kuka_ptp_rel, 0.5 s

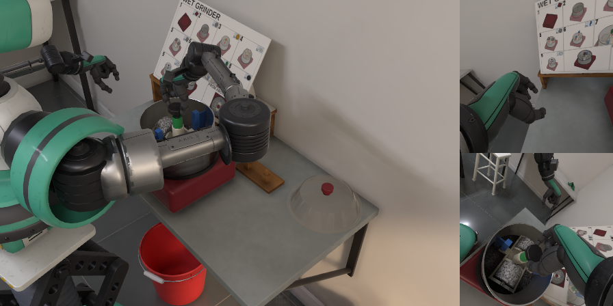R joints 90 33 -93 90 108 -54 -35, 482 9 268, 0 -1 -100, 8 100 -1, 24, tips 15 20 124, 15 74 125, 7 44 64, -10 41 57, -22 41 52. L joints 4 58 -11 111 32 -45 58, 526 320 196, 31 -29 -91, -92 -33 -20, 24, tips 15 -20 124, 15 -74 125, 6 -43 74, -10 -41 66, -21 -39 60. Torso joints 321. Base. Camera -285 -747 1050, 60 45 -67, 60 -80 0

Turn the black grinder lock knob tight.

R: PTP_REL {A1 7.65, A2 0.84, A3 -8.75, A4 15.16, A5 -39.15, A6 -0.24, A7 74.89}
R: GRIP(8.8)
R: SET_thumb({thumb_x 2.0, thumb_y 14.7, thumb_z -4.0})
R: SET_index({index_x 2.9, index_y -16.6, index_z -5.2})
R: SET_ring({ring_x 0.3, ring_y 1.7, ring_z -0.4})
L: PTP_REL {A1 -0.11, A2 0.03, A3 0.09, A4 0.19, A5 -0.10, A6 -0.09, A7 0.11}
L: GRIP(24.2)
